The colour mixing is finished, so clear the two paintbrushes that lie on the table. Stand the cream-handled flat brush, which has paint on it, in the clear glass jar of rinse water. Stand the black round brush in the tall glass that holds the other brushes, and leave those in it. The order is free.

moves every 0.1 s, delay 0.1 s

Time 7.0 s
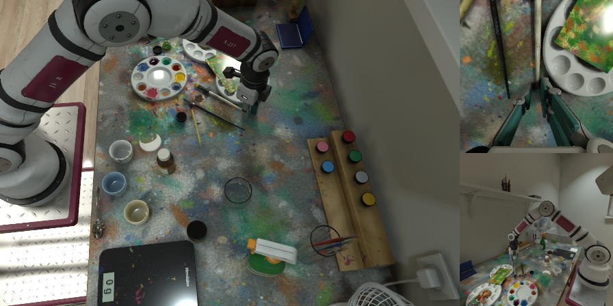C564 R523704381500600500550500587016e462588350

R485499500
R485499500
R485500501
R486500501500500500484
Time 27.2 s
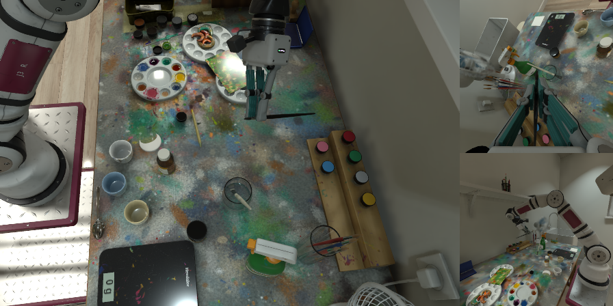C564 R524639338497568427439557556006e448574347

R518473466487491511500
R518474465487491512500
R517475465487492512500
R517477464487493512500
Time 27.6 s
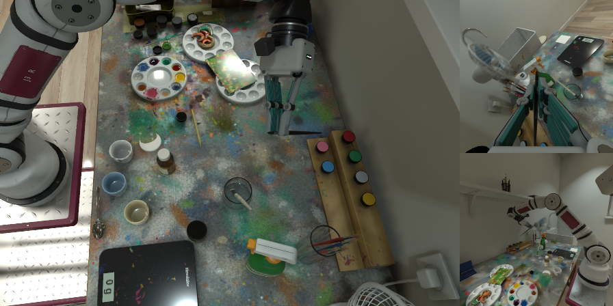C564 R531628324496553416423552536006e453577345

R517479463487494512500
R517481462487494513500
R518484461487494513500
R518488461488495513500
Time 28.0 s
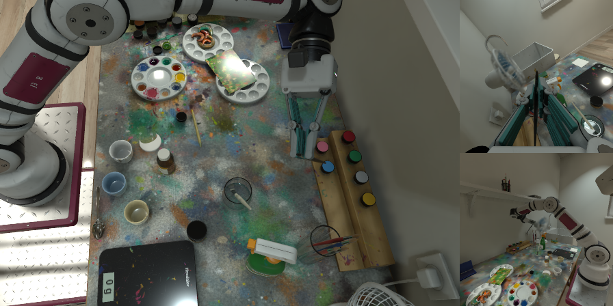C564 R539619307496536407411541520006e458581343

R518493461487496514500
R517501464488496513500
R515508469489497512500e516516490
R511510476491498510500
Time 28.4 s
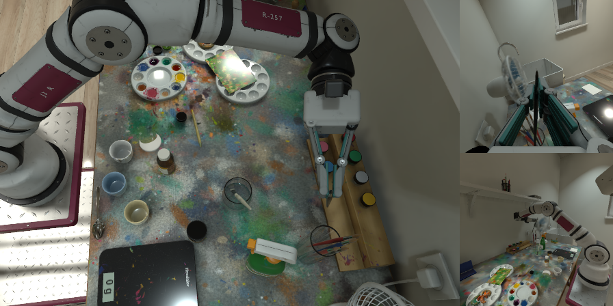C564 R547617291496518402403524509006e464587339

R507510483493498507500
R503505492
R500501497499500501500
hold
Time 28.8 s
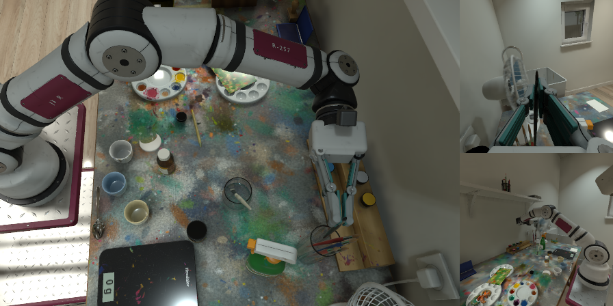C564 R551621283497508400401513504006e468592337

R499498500
R499500500
R501511501
R503523503500499500500
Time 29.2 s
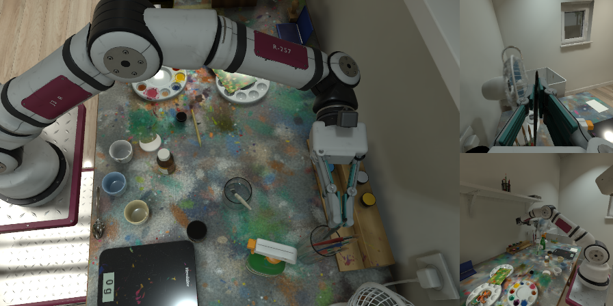C564 R551621283496508400401513505006e469592337

R504530503
R503532503
R503532503
R503532503
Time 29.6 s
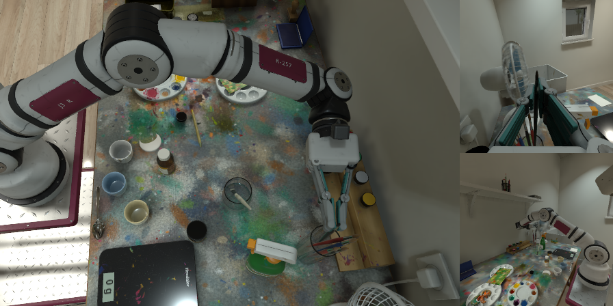C564 R552634284497508400401513504006e472598338

R503531502
R502529502
R501527502501500499500
R501524501
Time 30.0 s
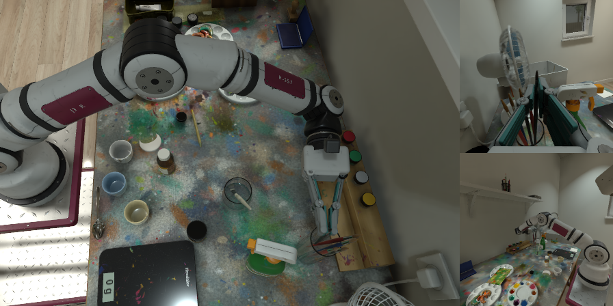C564 R554648286497508400401513504006e477606340

R501520501501500500500
R501517500501500500500
R500509500
hold
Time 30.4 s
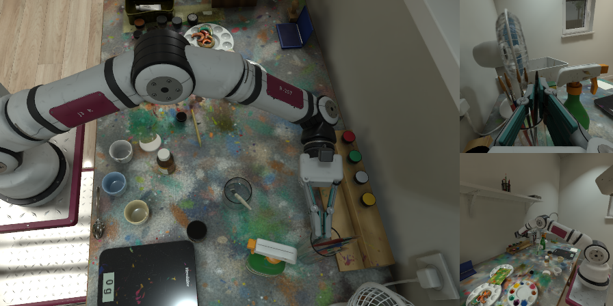C564 R555657286497509400401514504006e479611340

hold
hold
hold
R499501499
R499503499
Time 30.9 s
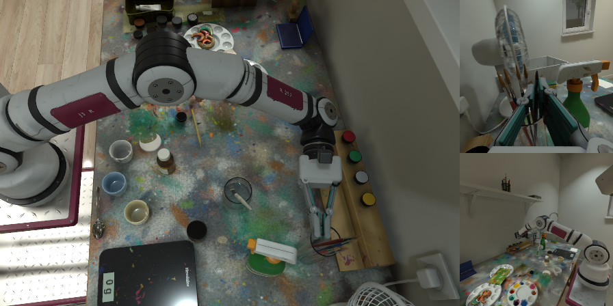C564 R555659286497509400401514504006e479612340

R499504500
R499504500
R499504500
R499498500
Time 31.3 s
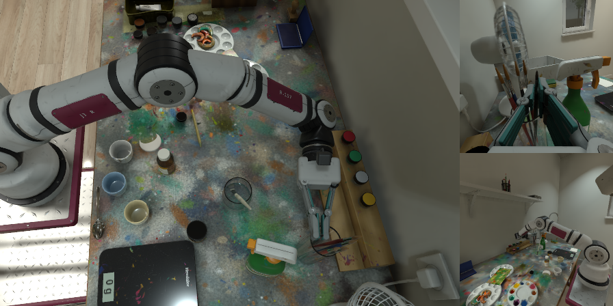C564 R555661286497509400401514504006e480613340

hold
hold
hold
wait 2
R499498500500500500514
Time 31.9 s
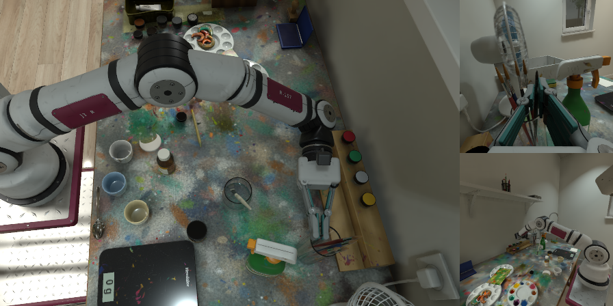C564 R555661286497509400401514504006e480613340

hold
hold
hold
hold
R499497505
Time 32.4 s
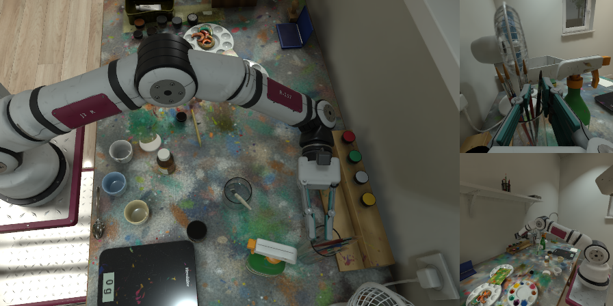C564 R555661286497509400401514504020e480613340

R499496513
R499493524
R500489532500500500510
R500482539
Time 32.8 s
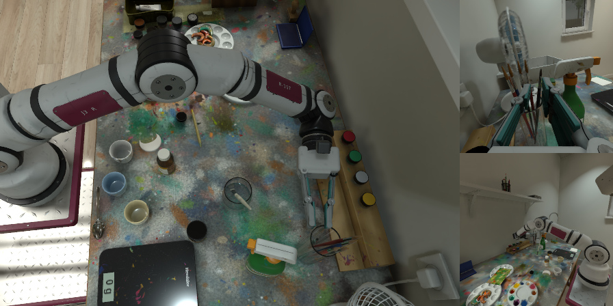C564 R555660294497509400401514504020e480613343

R499475540500500500515
R499472535
R499473526
R499481515
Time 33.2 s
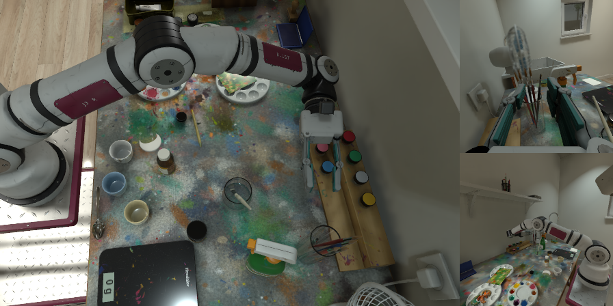C564 R555650310497509400401514504039e477613350

R499491505
hold
R499498499
hold
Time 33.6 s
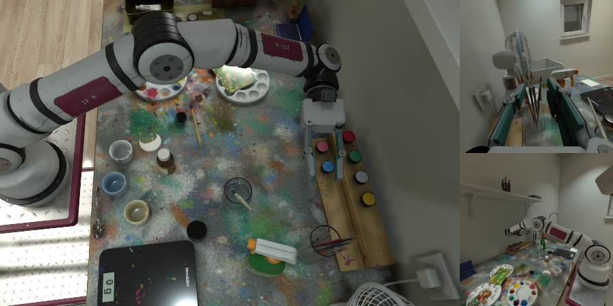C564 R556647312497509400401514504040e477613352

hold
hold
hold
hold
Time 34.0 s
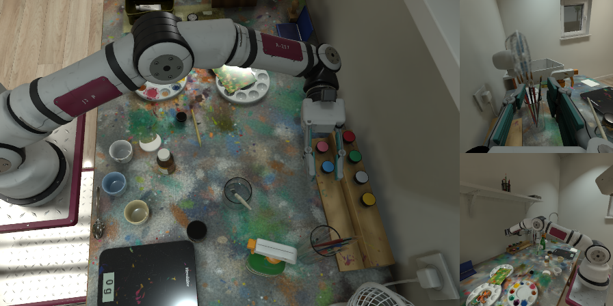C564 R555647312497509400401514504040e477613352

hold
hold
hold
hold
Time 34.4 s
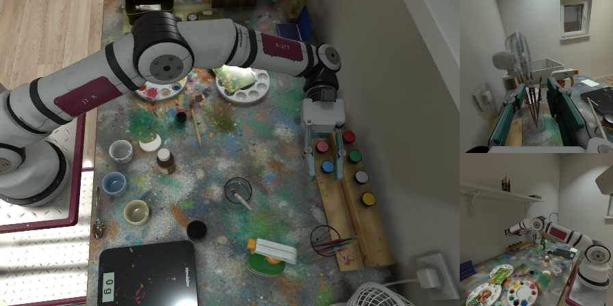C564 R555647312497509400401514504040e477613352

done
